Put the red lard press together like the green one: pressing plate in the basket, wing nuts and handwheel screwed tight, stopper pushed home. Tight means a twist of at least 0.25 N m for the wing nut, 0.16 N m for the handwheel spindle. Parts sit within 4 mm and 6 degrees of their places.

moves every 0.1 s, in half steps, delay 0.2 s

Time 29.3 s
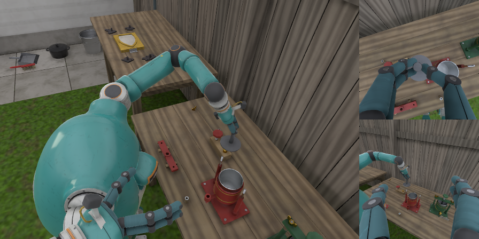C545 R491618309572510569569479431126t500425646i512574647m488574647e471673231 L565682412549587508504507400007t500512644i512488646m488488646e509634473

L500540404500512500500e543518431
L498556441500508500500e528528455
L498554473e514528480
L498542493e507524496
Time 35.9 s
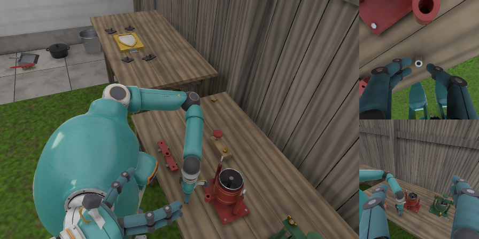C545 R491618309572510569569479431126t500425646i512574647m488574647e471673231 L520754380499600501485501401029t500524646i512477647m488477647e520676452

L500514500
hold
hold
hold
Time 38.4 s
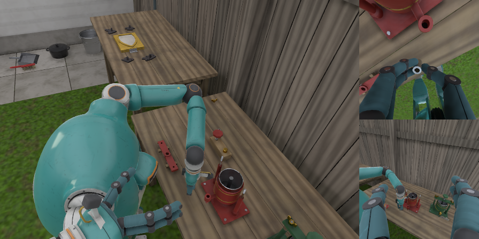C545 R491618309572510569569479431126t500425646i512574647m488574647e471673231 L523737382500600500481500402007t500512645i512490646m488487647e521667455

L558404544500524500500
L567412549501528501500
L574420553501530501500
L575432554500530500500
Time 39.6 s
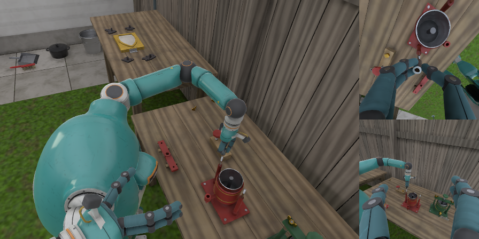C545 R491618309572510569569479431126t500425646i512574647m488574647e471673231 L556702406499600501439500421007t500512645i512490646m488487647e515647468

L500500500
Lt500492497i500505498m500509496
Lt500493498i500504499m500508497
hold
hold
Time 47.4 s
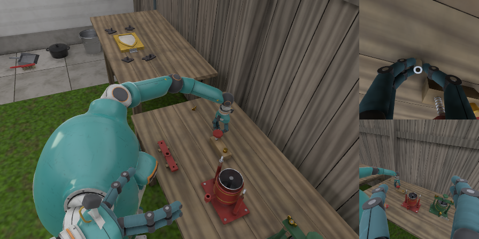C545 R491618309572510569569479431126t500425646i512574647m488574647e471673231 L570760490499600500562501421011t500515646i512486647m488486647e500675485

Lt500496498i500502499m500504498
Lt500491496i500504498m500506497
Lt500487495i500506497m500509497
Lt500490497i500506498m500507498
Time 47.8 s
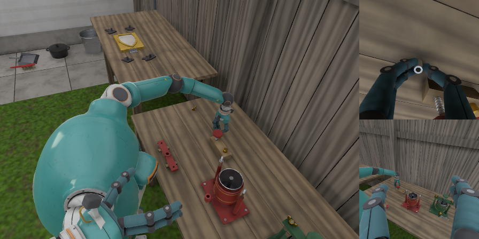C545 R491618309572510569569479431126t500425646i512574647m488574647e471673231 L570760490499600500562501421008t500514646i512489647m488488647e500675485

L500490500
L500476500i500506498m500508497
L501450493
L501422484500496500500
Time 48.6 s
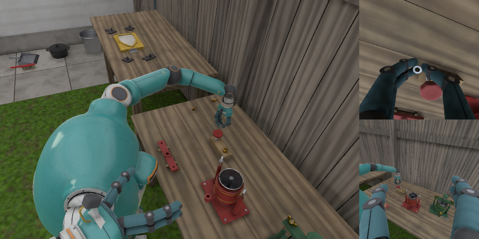C545 R491618309572510569569479431126t500425646i512574647m488574647e471673231 L570738483500600501567501425007t500512646i512489647m488488647e498663489

L505416401500472500500t500489495i500509496
L507424391500470500500
L506434382499468501500i500508497m500510496e534468466
L506442380499466501500
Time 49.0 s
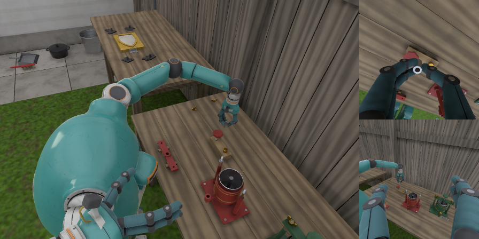C545 R491618309572510569569479431126t500425646i512574647m488574647e471673231 L571721465500600501578500438006t500512646i512490646m488488647e499656488

L506450377499466501500
L506454374500466500500
L507460372500464500500t500492497i500506498m500508497
L509466371500464500500
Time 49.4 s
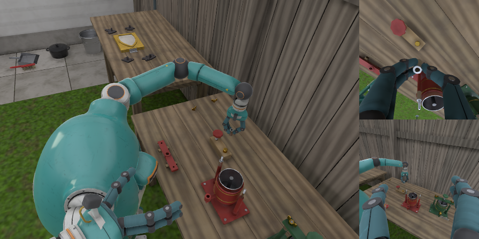C545 R491618309572510569569479431126t500425646i512574647m488574647e471673231 L572707435499600501592501462006t500512646i512490646m488488647e510649476

L507472370499464501500
L507476370499464501500
L507480370500462500500
L506484368499462499500
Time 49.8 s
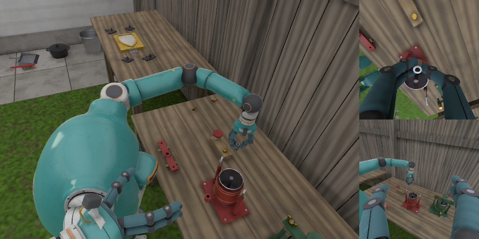C545 R491618309572510569569479431126t500425646i512574647m488574647e471673231 L573701411499600501599501484006t500512646i512489647m488488647e517647463

L506488368499464499500
L506494374500466500500
L505502392500470500500
L505508419499478499500
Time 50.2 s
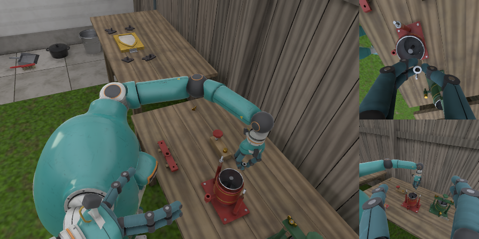C545 R491618309572510569569479431126t500425646i512574647m488574647e471673231 L574698379499600501599501515006t500512646i512489647m488488647e525645434

L504516452499486499500
L502524480
L500522497
hold
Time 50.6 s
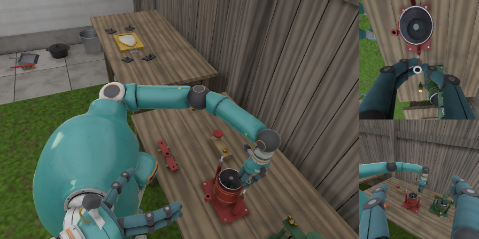C545 R491618309572510569569479431126t500425646i512574647m488574647e471673231 L574701367499600500596501526006t500512646i512489647m488488647e525647423

hold
hold
L500500500
hold
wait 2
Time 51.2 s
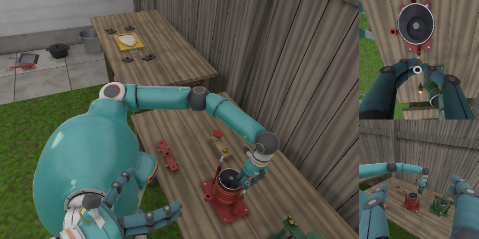C545 R491618309572510569569479431126t500425646i512574647m488574647e471673231 L574703367499600500597501526006t500512646i512489647m488488647e525648423

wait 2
L501504501500500503500
L503508503500500506500
L503514503
L501518501
L500522500
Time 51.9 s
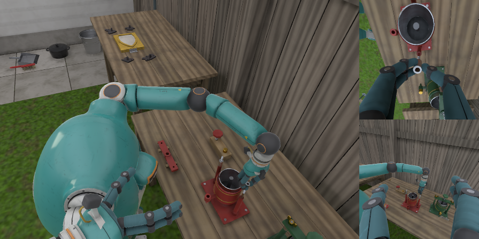C545 R491618309572510569569479431126t500425646i512574647m488574647e471673231 L575704367497600500597503526006t500512646i512489647m488488647e525648422

L499524499
L500526500
L500526500
L500526500
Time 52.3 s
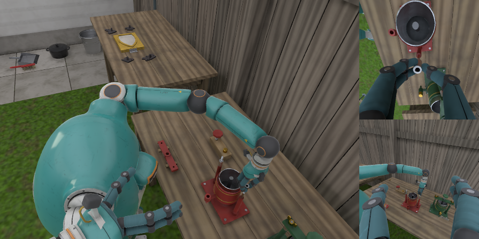C545 R491618309572510569569479431126t500425646i512574647m488574647e471673231 L575708367497600500597503526006t500512646i512489647m488488647e526651422

L500528500
L500532500
L500536500
L500532500
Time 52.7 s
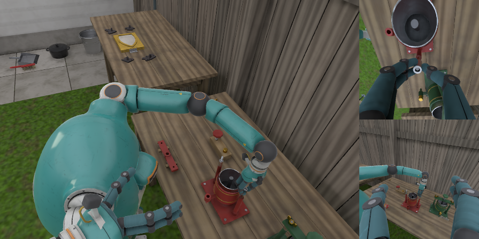C545 R491618309572510569569479431126t500425646i512574647m488574647e471673231 L575714367497600500597503526006t500512646i512489647m488488647e526654422

L501524501
hold
L500502500
hold
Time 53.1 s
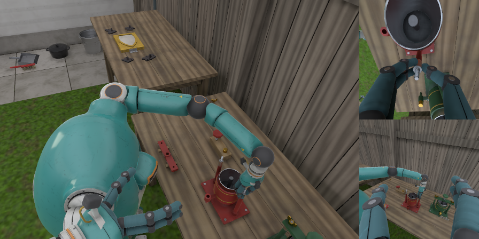C545 R491618309572510569569479431126t500425646i512574647m488574647e471673231 L575721368497600500597503526006t500512646i512489647m488488647e526657422

hold
Lt500494497i500505498m500506498
L500498500t500498499i500502499m500502499
L500494500t500501500i500499500m500499500
L501492499t500502500i500498500m500498500
L501488499t500503500i500496500m500497500
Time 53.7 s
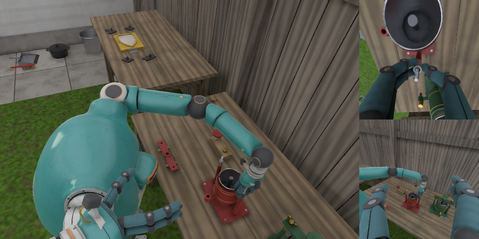C545 R491618309572510569569479431126t500425646i512574647m488574647e471673231 L575721368497600500597503526007t500513646i512489647m488488647e526657422

L500482500t500504500i500495500m500496500
L499460501499500499500t500511500i500487500m500489500
L499440501496500493500t500518500i500481500m500482500
L499430501489500476500t500516500
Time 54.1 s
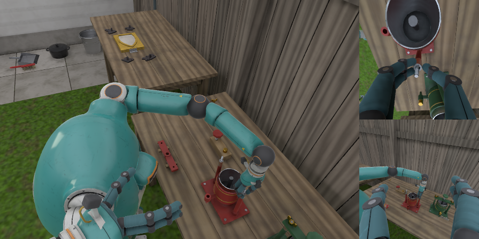C545 R491618309572510569569479431126t500425646i512574647m488574647e471673231 L575718367497600500597503526014t500516646i512486647m488485647e526656422

L496430502485498461500m500489499
L494440503480498451500
L494456503477500446500
L493472502477500446500
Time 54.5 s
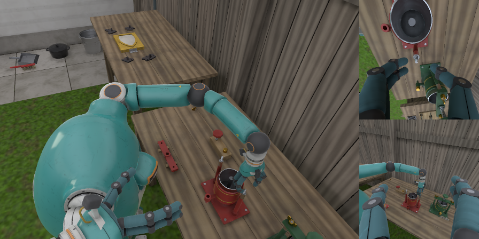C545 R491618309572510569569479431126t500425646i512574647m488574647e471673231 L575705368513599493596489527047t500533646i512468647m488468647e525648434

L494484500479500453500
L496492499483502465500
L497496500489502476500
L497498500495500487500
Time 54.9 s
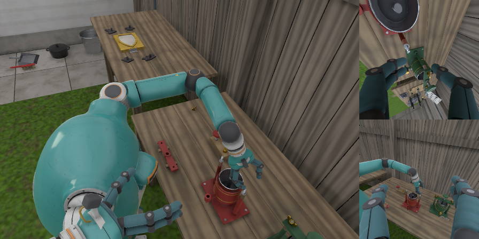C545 R491618309572510569569479431126t500425646i512574647m488574647e471673231 L575697368552582476584456532051t500534646i512467647m488466646e521647454

hold
hold
hold
hold
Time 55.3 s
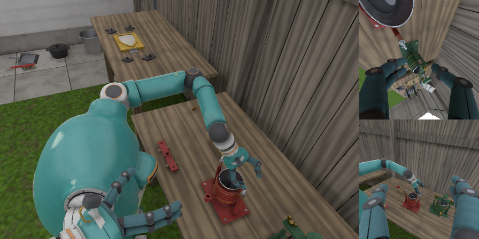C545 R491618309572510569569479431126t500425646i512574647m488574647e471673231 L574696367558577473580451534051t500534646i512467647m488466646e521648455

B498500500
B490496499
B476491497
B463487495
B457485494
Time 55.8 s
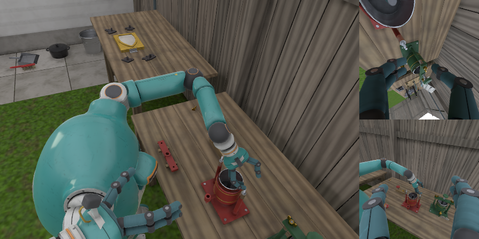C545 R491618309572510569569479431126t500425646i512574647m488574647e469673231 L574697367558577473581451534051t500534646i512467647m488466646e519648455

B461487495
B474491497
hold
hold
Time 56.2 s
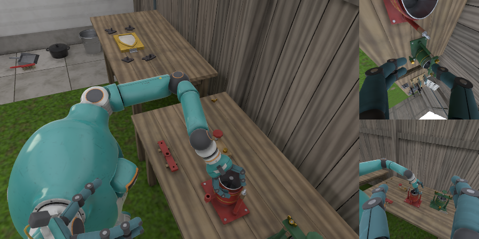C545 R469618299573509567568479429126t500425646i512574647m488574647e448673222 L554696356558577472581451532051t500534646i512467647m488466646e502648445

hold
hold
hold
hold
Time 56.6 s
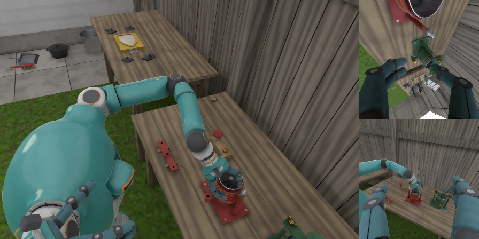C545 R471619300573510567568479429126t500425646i512574647m488574647e449673222 L555697357557577472581451532051t500534646i512467647m488466646e503648445

hold
hold
hold
hold
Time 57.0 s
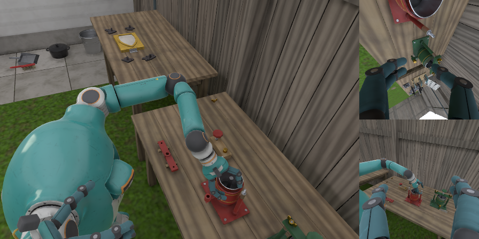C545 R470618300573510567568479429126t500425646i512574647m488574647e449673222 L555696356558577472581451532051t500534646i512467647m488466646e503648445

L493506510501500501500
L484514523502498504500
L469526545503496506500
L455536565503496506500
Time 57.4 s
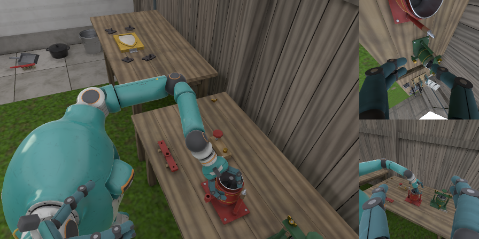C545 R470618299573510567568479429126t500425646i512574647m488574647e449673222 L554697357557577472581451532051t500534646i512467647m488466646e502648446

L443544581504496501500
L435552590507494498500e458514576
L431554594507492498500e454512572
L432554593508490500500e450514568
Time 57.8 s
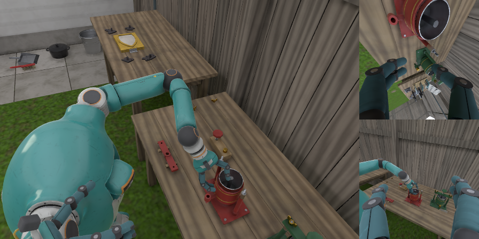C545 R470618300573510567568479429126t500425646i512574647m488574647e449673222 L543705373556579477581452533051t500534646i512467647m488466646e495651462

L434554594512492508500e450510562
L435552593513492518500e448500555
L435556593514492529500e451496550
L438550592514492532500e449486545
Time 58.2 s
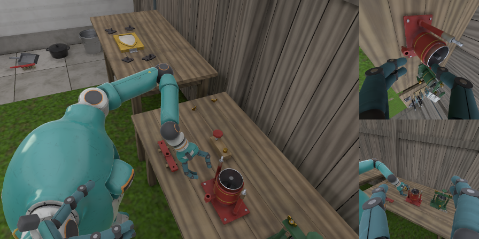C545 R470618300573510567568479429126t500425646i512574647m488574647e449673222 L529717394555582486581452535051t500534646i512467647m488466646e484654476

L436556594511494538500e446490543
L438552592510494539500e442488544
L438556592505494538500e440490537
L438556592503494538500
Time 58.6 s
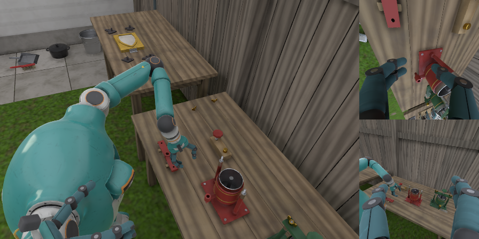C545 R470618299573510567568479429126t500425646i512574647m488574647e449673222 L515729414534594496588470536051t500534646i512467647m488466646e473651486

L439554591501494534500
L443554584501496528500
L454546566502496521500
L469538548503498514500
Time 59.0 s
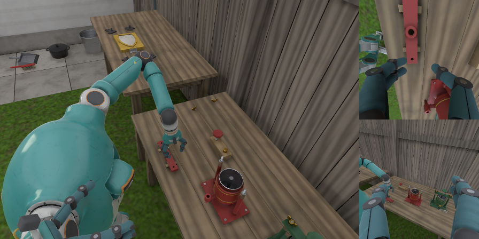C545 R470618300573510567568479429126t500425646i512574647m488574647e449673222 L501741434508600499592493539051t500534646i512467647m488466646e460650493

L485530524
L496526507500500503500
L500516500
hold
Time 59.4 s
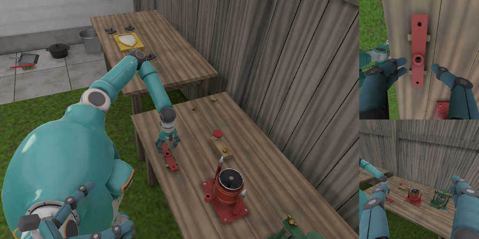C545 R470618300573510567568479429126t500425646i512574647m488574647e449673222 L495748443500600501592500540051t500534646i512467647m488466646e457651494

hold
hold
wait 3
L499510499
L499522499
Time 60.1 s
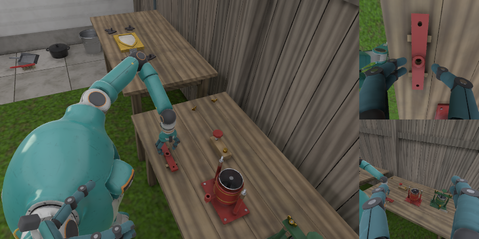C545 R470618300573510567568479429126t500425646i512574647m488574647e449673222 L495750443499600500592501540051t500534646i512467647m488466646e458653494

L499534499
L501538499499500499500
L501534499e513514495
L500526500
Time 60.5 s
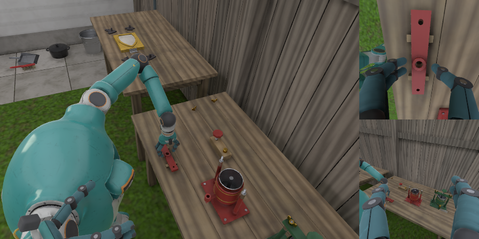C545 R470618300573510567568479429126t500425646i512574647m488574647e449673222 L495756443499600500592501540051t500534646i512467647m488466646e459657494

L500514500
hold
hold
Lt500495499i500505499m500504500
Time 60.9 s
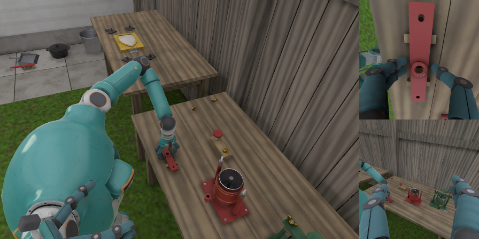C545 R470618300573510567568479429126t500425646i512574647m488574647e449673222 L495760443499600500592501540051t500534646i512467647m488466646e461658493

Lt500494499i500505499m500505500
Li500505500
Lt500495500i500504500m500505500
Lt500496500i500504500m500505500
Lt500496500i500504500m500505500
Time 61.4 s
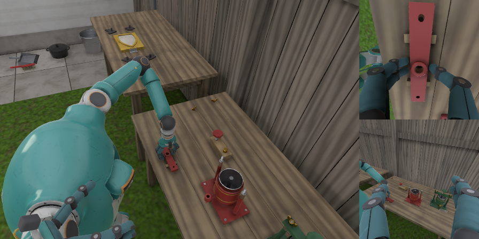C545 R470618300573510567568479429126t500425646i512574647m488574647e449673222 L495760443499600500592501540040t500528645i512472646m488471647e461658493

Lt500496500i500504500m500505500
Lt500501500i500504500m500505500
Lt500500501i500499500m500501500
Lt500490497i500507498m500507498
Lt500479493i500514496m500514496
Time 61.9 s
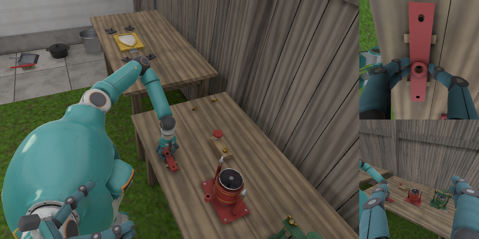C545 R470618299573510567568479429126t500425646i512574647m488574647e449673222 L495760443499600500592501540033t500526646i512475646m488476647e461658493

Lt500472488i500520493m500520493
L500498500t500474489
L500484500t500474489i500521493m500521493
L501464499
L508430494
L514400488
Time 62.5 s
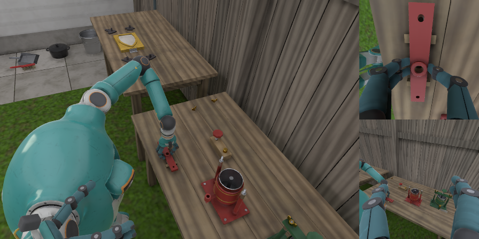C545 R471618300573510567568479429126t500425646i512574647m488574647e449673222 L495759443499600500592501540030t500524645i512476646m488477646e461657493

L526384478
L539380468
L554386455e538464478
L568398446e560472466
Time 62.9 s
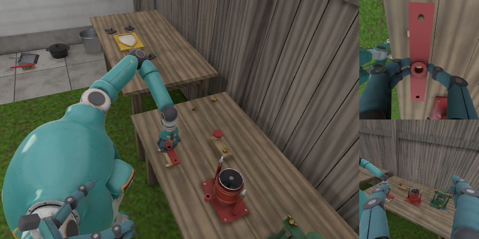C545 R470618300573510567568479429126t500425646i512574647m488574647e449673222 L498741440500600500592500540030t500524645i512476646m488477647e458649494

L579412437e575482455
L587420431500498500500e582484445
L591436427e587486434
L595446425e585490424
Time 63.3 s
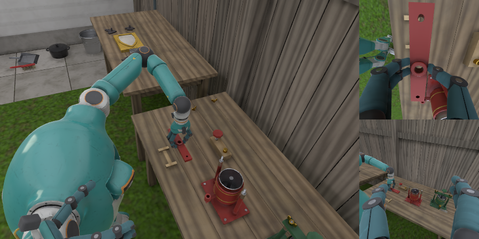C545 R470618300573510567568479429126t500425646i512574647m488574647e449673222 L512719429499600500592501540030t500524645i512476646m488477647e469643487

L598454422e581494417
L599462421e578496409
L599472421e575502400
L601476422e566504392
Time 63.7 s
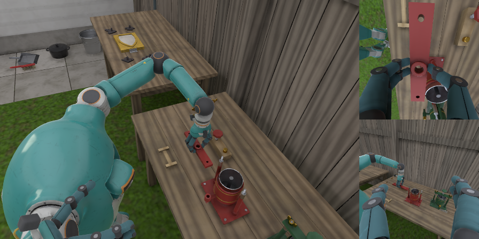C545 R470618300573510567568479429126t500425646i512574647m488574647e448673222 L535707410499600500591501541030t500524645i512476646m488477647e491641466

L600482423e557506386
L591490429e547510385
L571502446e534514403
L551502463e519510427
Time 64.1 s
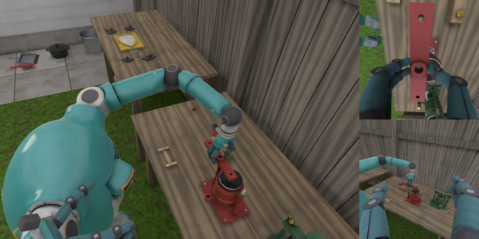C545 R470618300573510567568479429126t500425646i512574647m488574647e448673222 L553703395499600500591501541030t500524645i512476646m488477647e501642447

L528512485e509512462
L508520500e505512491
L500514503e502506504
Le500500503
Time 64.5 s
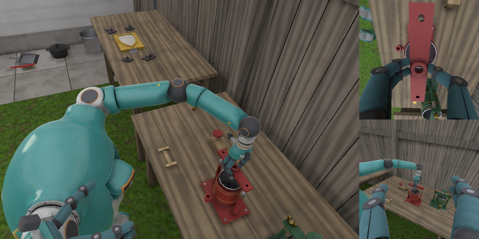C545 R470618299573510567568479429126t500425646i512574647m488574647e449673222 L565705386499600501591501541030t500524645i512476646m488477647e506646431

hold
hold
L499498501
hold
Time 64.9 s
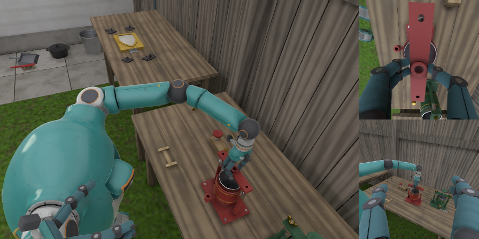C545 R470618300573510567568479429126t500425646i512574647m488574647e448673222 L565707386500600501591500541030t500524645i512476646m488477647e506646431

hold
hold
hold
L501500501499500501500
L502506504497500503500
